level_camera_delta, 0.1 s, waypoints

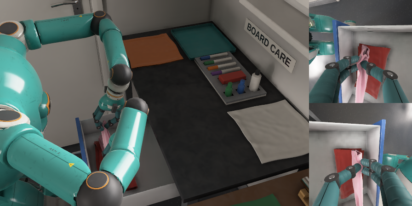R -136 812 586, -33 94 -11, -89 -35 -29, 0, tips 0 -7 143, 12 8 145, -12 8 146. L -194 826 771, -34 94 -10, 89 35 29, 2, tips 0 9 143, 12 -10 146, -12 -10 146. Base. Camera 1622, -1 68 73, 100 1 0

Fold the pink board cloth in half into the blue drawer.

R512509504500500500500t500516491i500487493m500485493 L510508504500500498498t500484492i500516493m500515493 B500500500
